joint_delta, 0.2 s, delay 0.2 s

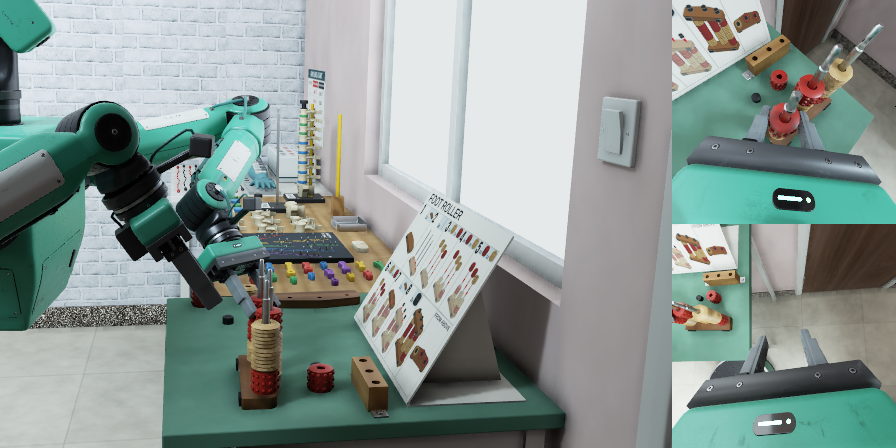R joints 133 98 -103 138 -87 84 28, 412 -399 253, 54 13 -83, 25 -97 0, 49. L joints 103 31 -111 135 40 -55 -99, 467 -17 113, 51 -51 -69, -71 -71 0, 41. Torso joints 500. Camera 499 -1318 523, 6 98 -20, 100 -6 3

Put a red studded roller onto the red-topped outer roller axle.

L501499500500502499500515
